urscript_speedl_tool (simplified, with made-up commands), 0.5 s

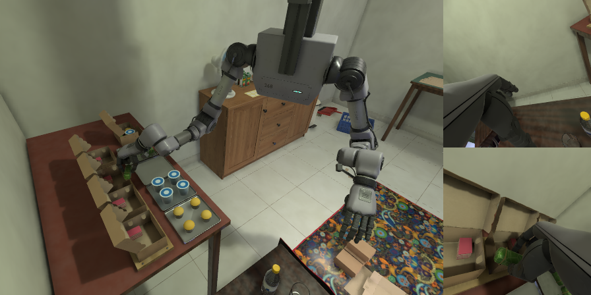R -370 665 721, -14 99 -2, -99 -14 5, 10, tips 15 30 125, 22 66 126, 5 43 69, -12 41 61, -27 38 56. L 437 626 451, -7 98 -16, 42 18 89, 96, tips 15 12 123, 26 -105 124, 5 -106 125, -16 -106 122, -40 -102 103. Base. Camera 1583, 3 59 81, 100 -5 0

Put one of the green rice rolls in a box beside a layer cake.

right: speedl(in_tool([0.220, -0.061, 0.009, 0.03, 0.11, -0.84]), a=5)
right: rq_move(255)
right: set_thumb([0.000, 0.000, 0.000])
right: set_index([0.000, 0.000, 0.000])
right: set_middle([0.000, 0.000, 0.000])
right: set_ring([0.000, 0.000, 0.000])
right: set_little([0.000, 0.000, 0.000])
left: speedl(in_tool([0.000, 0.000, 0.000, 0.00, 0.00, 0.00]), a=5)
left: rq_move(0)
left: set_thumb([0.000, 0.000, 0.000])
left: set_index([0.000, 0.000, 0.000])
left: set_middle([0.000, 0.000, 0.000])
left: set_ring([0.000, 0.000, 0.000])
left: set_little([0.000, 0.000, 0.000])
set_base([0.000, 0.000, 0.000])
